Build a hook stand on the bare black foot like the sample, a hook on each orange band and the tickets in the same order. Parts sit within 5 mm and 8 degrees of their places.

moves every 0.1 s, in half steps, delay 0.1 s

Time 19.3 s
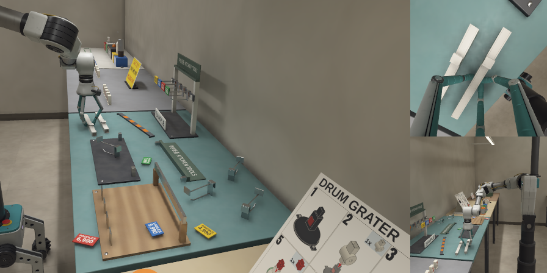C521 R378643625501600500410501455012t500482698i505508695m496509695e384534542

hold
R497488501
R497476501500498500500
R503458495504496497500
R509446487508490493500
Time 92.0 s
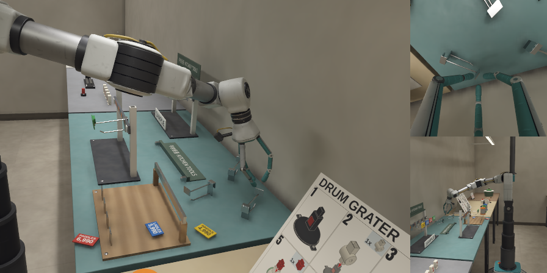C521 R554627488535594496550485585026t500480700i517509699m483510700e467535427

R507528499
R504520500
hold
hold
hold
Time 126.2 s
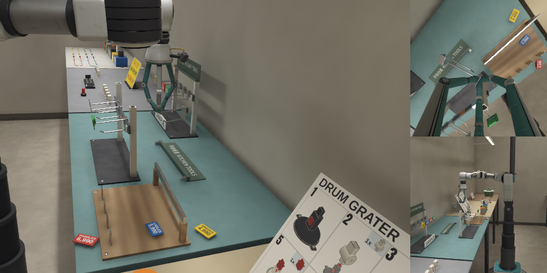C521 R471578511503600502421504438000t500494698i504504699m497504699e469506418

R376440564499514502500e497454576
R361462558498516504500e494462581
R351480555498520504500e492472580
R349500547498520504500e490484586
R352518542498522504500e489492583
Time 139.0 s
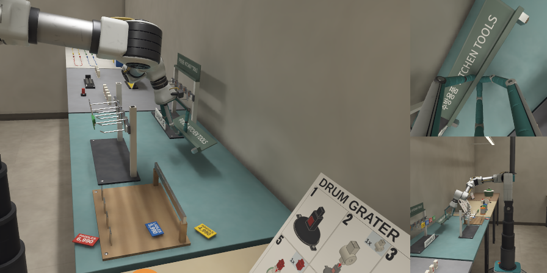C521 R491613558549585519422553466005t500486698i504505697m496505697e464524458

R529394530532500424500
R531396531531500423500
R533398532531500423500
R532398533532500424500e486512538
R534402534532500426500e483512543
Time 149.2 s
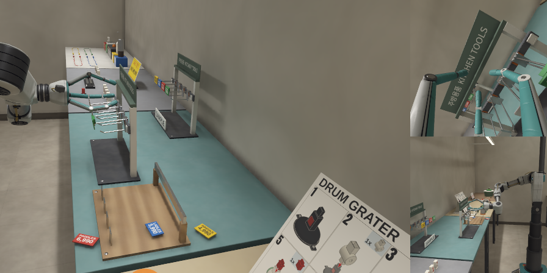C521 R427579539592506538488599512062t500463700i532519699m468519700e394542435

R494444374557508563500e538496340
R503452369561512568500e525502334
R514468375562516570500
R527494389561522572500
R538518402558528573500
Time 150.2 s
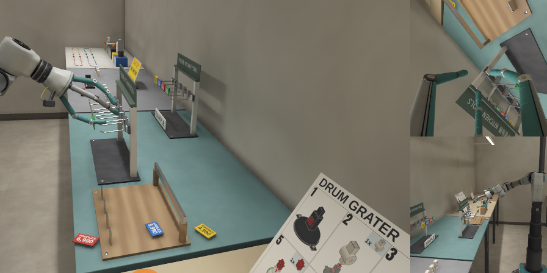C521 R439585496570562536445515582062t500463700i532519699m468519700e394547380

R565560419537554570500
R564560421532558570500
R564560421530560569500
R564560421525564566500e494492478
R567560420522566564500
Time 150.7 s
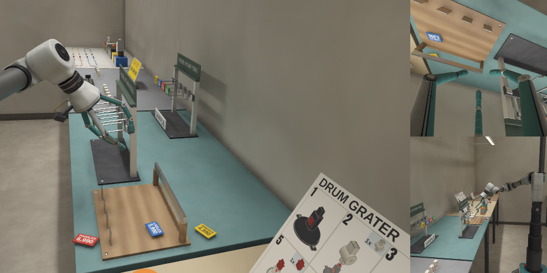C521 R450599480549582530480477595062t500463700i532519699m468519700e391548372

R566560422515570563500
R566562422511572563500
R565564424507574561500
R566564422501576560500
R565564424496576557500
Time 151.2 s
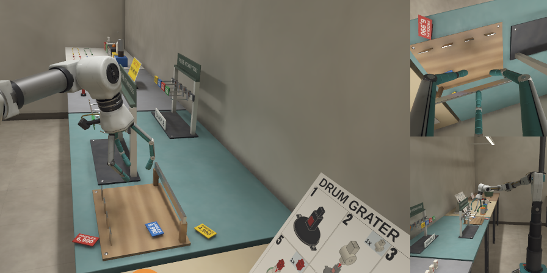C521 R463613463521595521541472587062t500463700i532519699m468519700e392547374

R564560425492574552500
R557556433488568546500
R545546443486558538500
R530534457487542527500
R518520471490528518500
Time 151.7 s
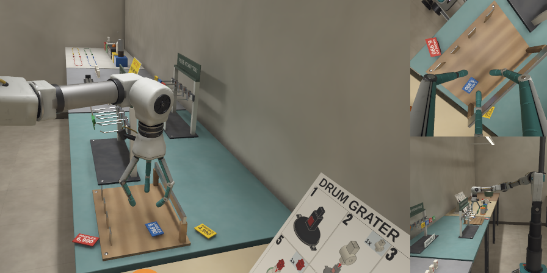C521 R474626449494599512582499557062t500463700i532519699m468519700e397546393

R508510482493516508500
hold
R497498496
hold
hold
hold
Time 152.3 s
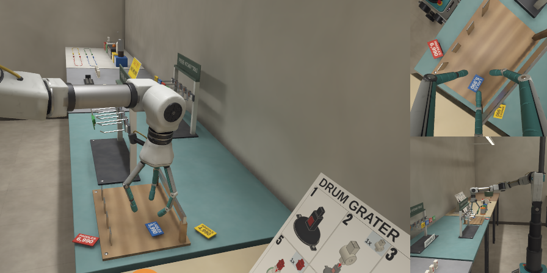C521 R476628445489599509587505549062t500463700i532519699m468519700e398544403

hold
hold
hold
R493496501
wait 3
R496496500
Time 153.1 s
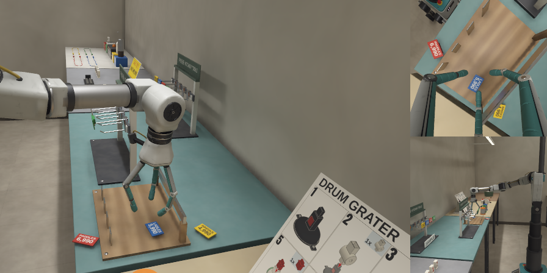C521 R475628445489599509587505549062t500463700i532519699m468519700e398544402

R502500496497500496500
R507506492495500493500
R517518486491500488500
R525526484488500484500
R525526484488500484500
R518524487492500486500
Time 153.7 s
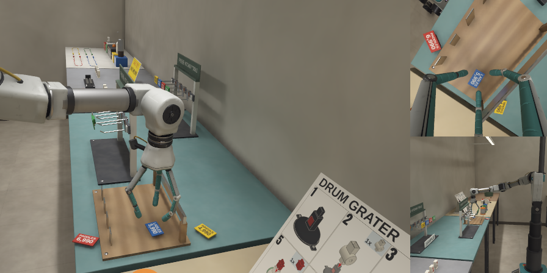C521 R480632442497600503587502549062t500463700i532519699m468519700e398545404

R508522493
R502524496
R498528499
R496532503
R495528502
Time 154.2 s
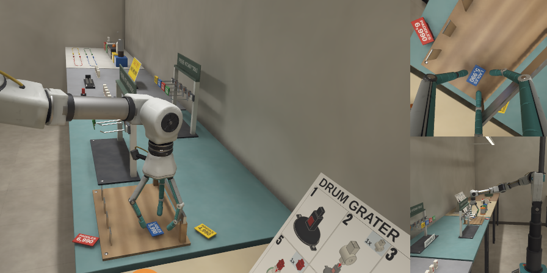C521 R482637441500600501587499548062t500463700i532519699m468519700e397547405

R495520502
R496510500
hold
Rm498503500
Rt500503500i498499500m502500500
Rt500509500i493496500m507497500
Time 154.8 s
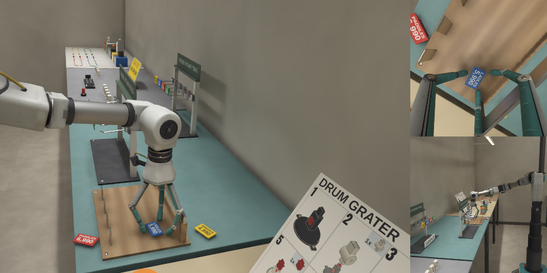C521 R482641441501600501588499548060t500463700i532519699m469516699e397548408

Rt500512500i490494500m511495500
Rt500513500i490494500m510495500
Rt500502500i499499500m501500500
Rt500505498i497496498m504495498
Rt500509496i491493496m509491496
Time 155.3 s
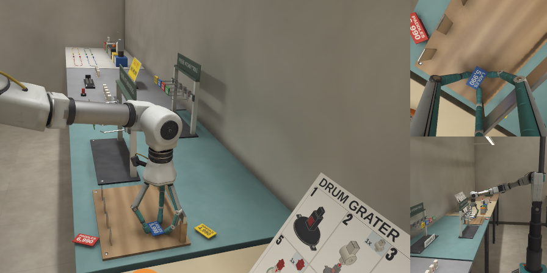C521 R482641441500600501587499549043t500472700i524515700m477515700e397548409

Rt500512496i488491496m512490496
Ri491492498m510490497
Ri496492499m505491498
Ri498493499m503490498
Ri498492498
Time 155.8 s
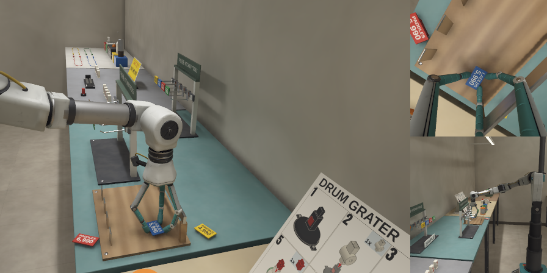C521 R482641441500600501587499549036t500472699i519513698m482513698e397548409

hold
Ri498492498m502489498
hold
R493492501i499492499
R493482501
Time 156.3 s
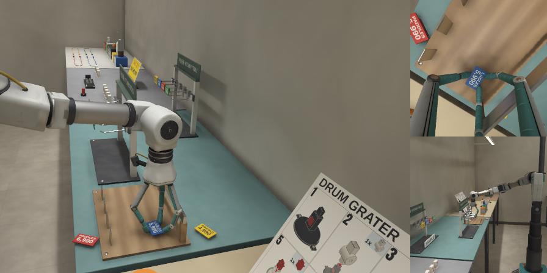C521 R482641441500600501587499549036t500471699i519513698m481512698e397548409

R491466504499500497500i501492499m502490498e504490468
R485448510501500494500
R473436520505502487500
R457432533510502478500
R442430548513504468500
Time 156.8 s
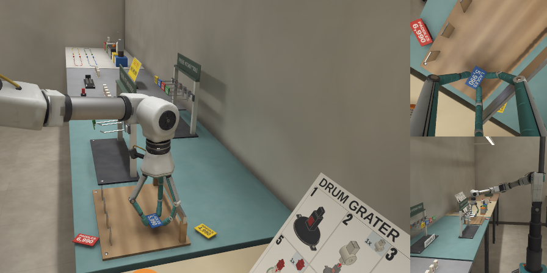C521 R481634443503600501587496548037t500471699i520512698m481512698e397547399

R427426563515504460500
R416420575519504453500
R404414587523504449500
R398408595526504444500
R395406600527504442500e462534449
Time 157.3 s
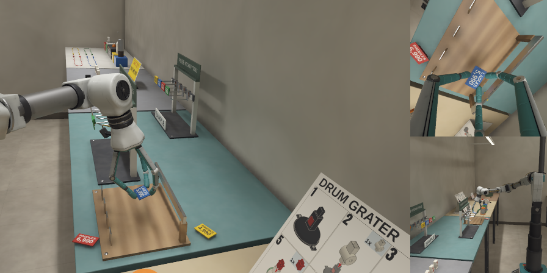C521 R470619455531594511584467544037t500471699i520512698m481512698e391551375

R394406602528504440500e466542475
R394406602528504440500e471550498
R394408602528504440500e473560520
R397410601529504438500e476568539
R398410602529504438500e477570558
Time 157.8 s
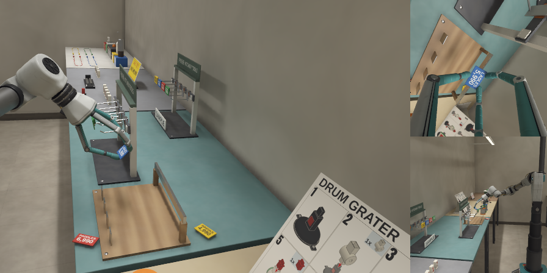C521 R451599476567570525563429531037t500471699i520512698m481512698e384560370

R400412603529504438500e478570573
R402412604529504438500e480566587
R402416604530502441500e479560596
R404422605529502443500e480552603
R407440607525502454500e479546609
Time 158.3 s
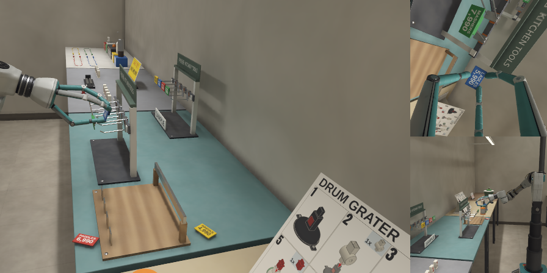C521 R433579497589530534527405512037t500471699i520512698m481512698e380574386

R412462611522502469500e477540617
R416494616517500489500e468538621
R420524620515500506500e458536623
R423548624512500520500e446536623
R425560623510500528500e438532621
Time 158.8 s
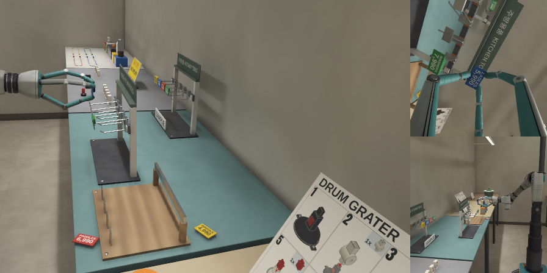C521 R414572522593508535510401496037t500471699i520512698m481512698e372585416

R433560614506500531500e438524609
R442554598505500528500e444516593
R455540573504500523500
R468526551503500515500
R483514527
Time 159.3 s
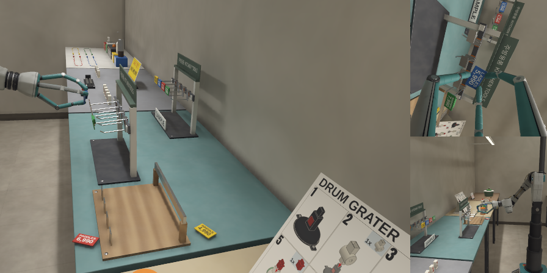C521 R402584543591524535528404491037t500471699i520512698m481512698e361588435

hold
hold
R497498501
hold
hold
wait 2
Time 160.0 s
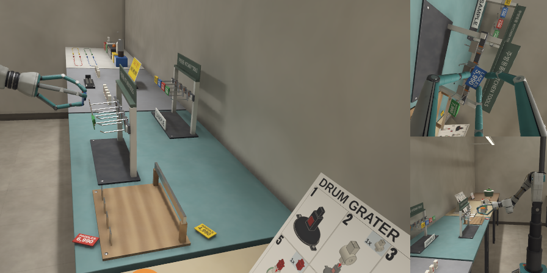C521 R401586545590526535531405491037t500471699i520512698m481512698e360589436

R499500502
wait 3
R503504504
R509510505
R517518507
R522522510
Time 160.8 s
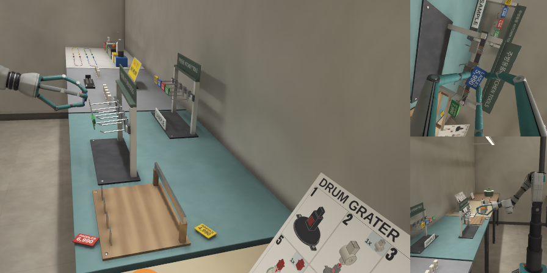C521 R402587546590526535531405491037t500471699i520512698m481512698e360589436

R522520510
R520514509
R514510508499500497500
R507510504500500496500
R498512504502500492500
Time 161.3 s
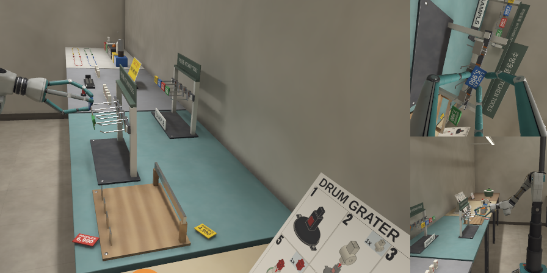C521 R406591547590525535530405491037t500471699i520512698m481512698e360588436

R494514503503500490500e505498496
R494512503501498489500e504498497
R495508504499498490500e504496500
R495506504494498485500e504498502
R494508503491498479500
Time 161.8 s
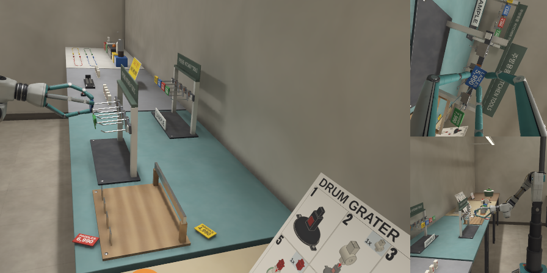C521 R406593548591519536524403490037t500471699i520512698m481512698e361588435

R494512503487498470500
R495512502486498467500
R496516500489498466500
R496516500494498469500
R497516501498500474500
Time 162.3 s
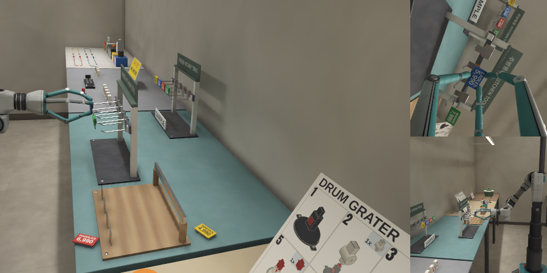C521 R406594548593505536506400498037t500471699i520512698m481512698e361588436

R497512501499500481500
R497508501500500488500
R497502501
hold
hold
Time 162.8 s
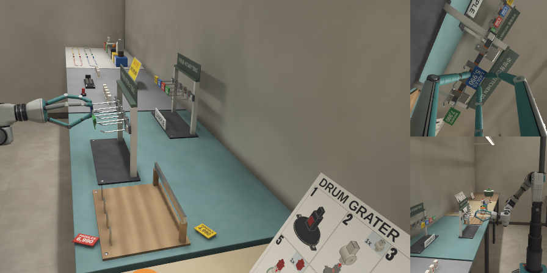C521 R405596548593493536493400499037t500471699i520512698m481512698e361588436

Rt500511498i500494500m501493499
Rt500504499i500498500m500498500
Rt500499500i501500500m499500500
Rt500499500i501500500m499500500
Rt500498500i502500500m498500500
Rt500498500i503501500m497501500
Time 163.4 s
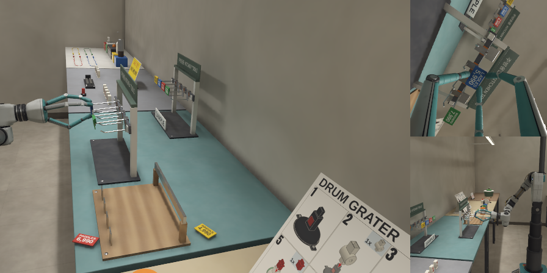C521 R405596548593493536493400499040t500469699i521513698m481513698e361588436

Rt500496500i505502500m496502500
Rt500498500m496502500
Ri504502501m494503501
Rt500501500i503501501
R496498500t500499500i505502501m494502501
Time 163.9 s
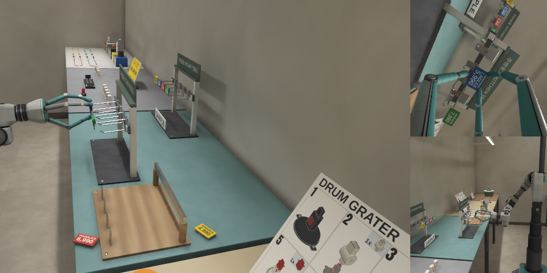C521 R406596548593493536493400499051t500466699i526516699m474516699e361588436

R484500496t500497500i505503500m495502500
R470500488i504502500m496502500e497504494
R459496471498500504500e498508478
R458490452492500510500e506510460
R477480426485500519500e519510433
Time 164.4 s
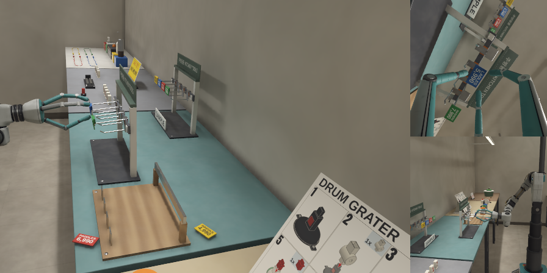C521 R402596546593493536493400499061t500463699i532518699m468518699e360589435

R499468406478500527500e532504413
R523454380471500536500e544492392
R532446363468498542500e549482381
R539440350463498546500e550472379
R541442347464496549500e548464383
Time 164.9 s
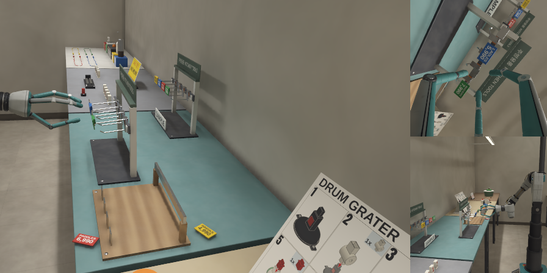C521 R403592526592518536513402515061t500463699i532518699m468518699e367589416

R543446350464494549500e547456389
R549454356464494549500e546448391
R562470363468492546500e538442389
R577488373469492544500e532436388
R592512382473494545500e524434385
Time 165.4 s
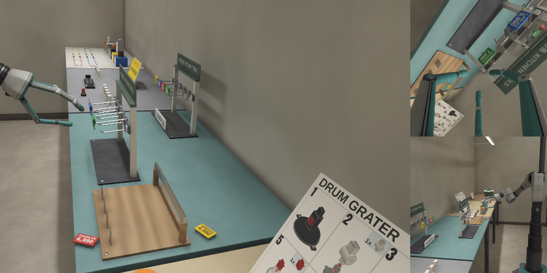C521 R414585492575559530546421541061t500463699i532518699m468519699e378577388

R606528390473494545500
R615540394476494544500
R619544396478494545500
R620546397478494545500
R620546397479492546500
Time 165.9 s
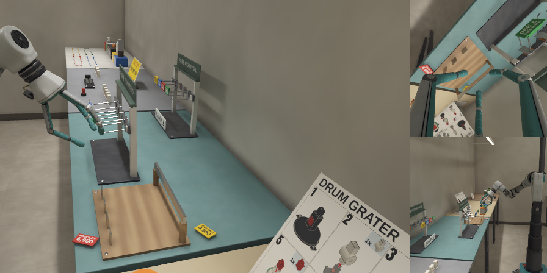C521 R435593468551584520564447556061t500463699i532518699m468519699e382564370

R622548398480492544500
R622548398480492544500
R622548398481492542500
R618546401481492542500
R606542410483494539500
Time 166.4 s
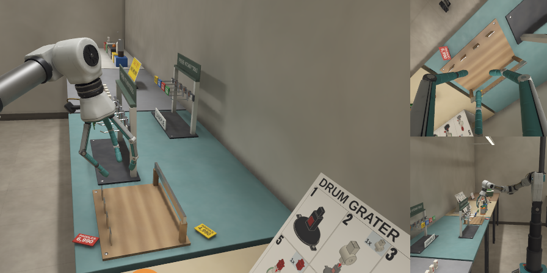C521 R457604448524597510572475565061t500463699i532518699m468519699e386556370

R591536422484494533500
R566528443489496524500
R543518460492496514500
R521508478494498506500
hold
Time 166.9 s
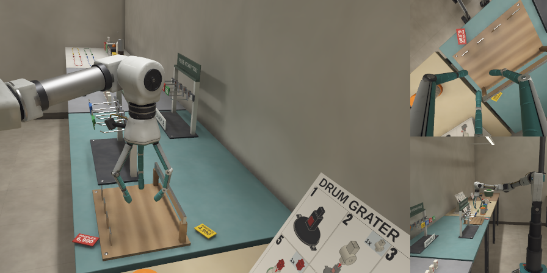C521 R474612432500600501572499569061t500463699i532518699m468519699e395548384

hold
hold
hold
hold
B501500500
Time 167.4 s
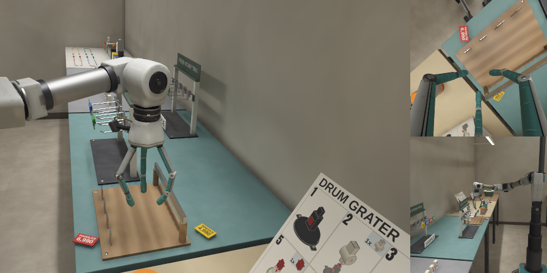C521 R475612431500600500572500569061t500463699i532518699m468519699e395547385

B508500500
B520500500
B535501500
B548501500
B558501501
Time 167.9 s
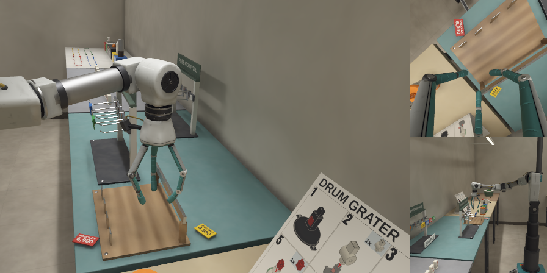C521 R484612434501600500572500569061t500463699i532518699m468519699e402547387

B563501501
B564501501
B560501500
B553500501
B542500501
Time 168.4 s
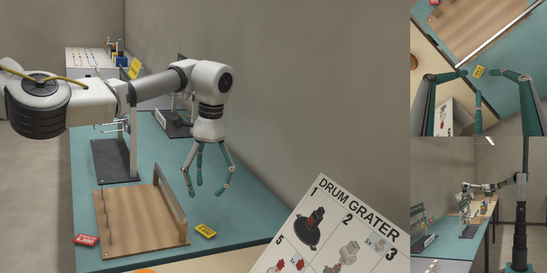C521 R515613448500600500572500569061t500463699i532518699m468519699e435547401

B528500501
B513501500
hold
hold
hold
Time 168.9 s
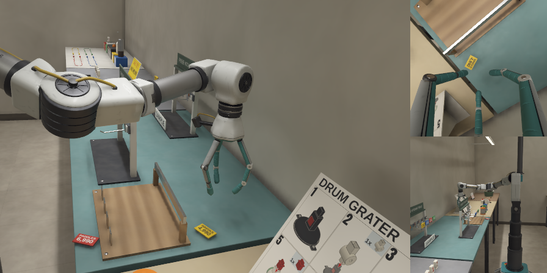C521 R522612451500600500572500570061t500463699i532518699m468519699e442547404

hold
hold
hold
hold
R494506499
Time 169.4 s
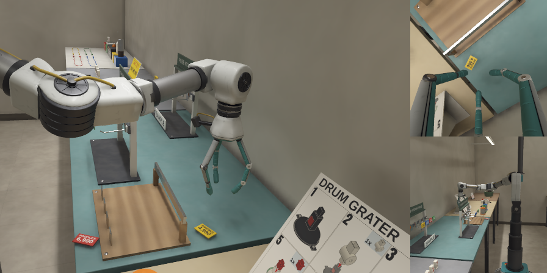C521 R522612451500600500572500570061t500463699i532518699m468519699e442547404

R490520497
R482544490
R478564486
R474578481
R474582481
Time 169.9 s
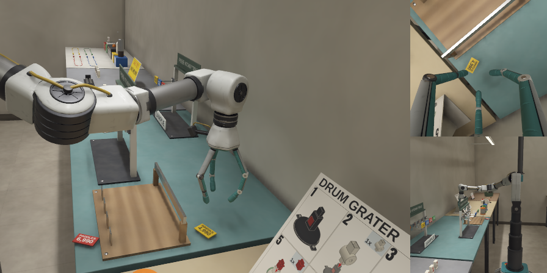C521 R520620449500600500572500570061t500463699i532518699m468519699e440550402

R476568485
R481548489
R489524496
hold
hold
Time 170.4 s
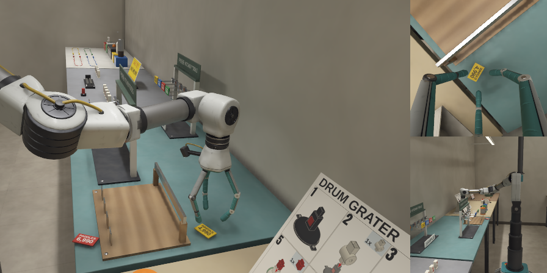C521 R516632446500600500572500570061t500463699i532518699m468519699e437556399

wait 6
R496504500500498500500
R496514500
R496530500502496501500
R497540501502496501500
R498544499
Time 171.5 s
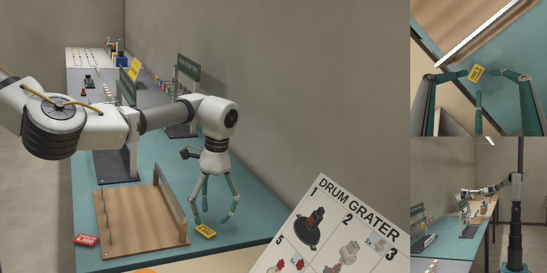C521 R516635446500600500571500571061t500463699i532518699m468519699e436558400

R497542501
R498532499
R497522501
hold
R496502503
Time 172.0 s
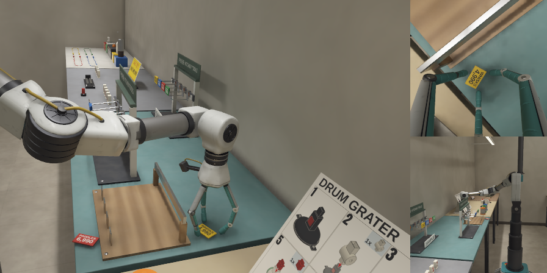C521 R516642446500600501570500571061t500463699i532518699m468519699e436560402

hold
Rt500502500i498499500m502499500
Rt500508500i493496500m507496500
Rt500512500i490494500m510494500
Rt500512500i490494500m510494500
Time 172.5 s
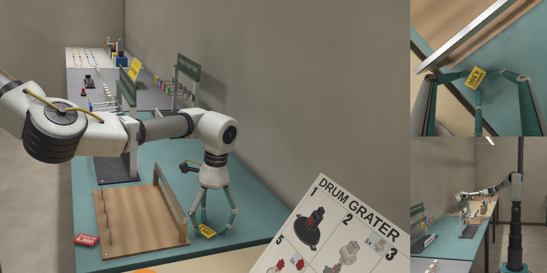C521 R516643446500600501570500571051t500469699i528516699m472516699e436560402

Rt500501500i499500500m501499500
Rt500504498i496496498m504496498
Rt500508497i491493497m509493497
Rt500510497i490492496m511492496
Rt500513497i490492497m510491497
Rt500514497i494491498m506491498
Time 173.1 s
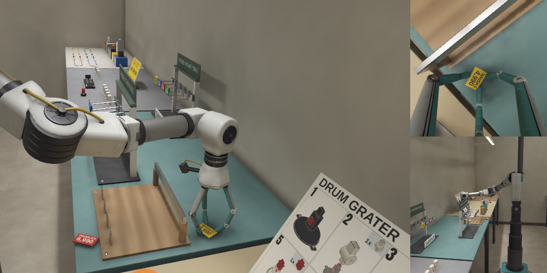C521 R516643446500600501570500571037t500472699i519513698m481514698e436560402

Rt500512498i492492498m508492498
hold
hold
hold
R497488501
R496476503
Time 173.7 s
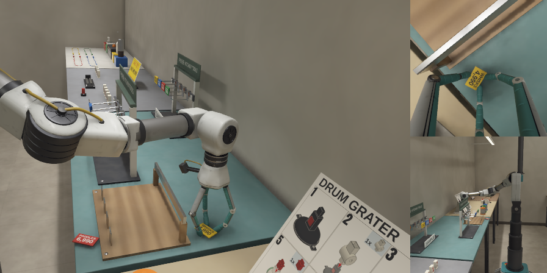C521 R516643446500600501570500571033t500472699i516513698m484513698e436560402

R496456507501502498500
R492438514504504493500
R486424529506508485500e493486455
R480414544511510476500e483494443
R473402565517516466500e476500436
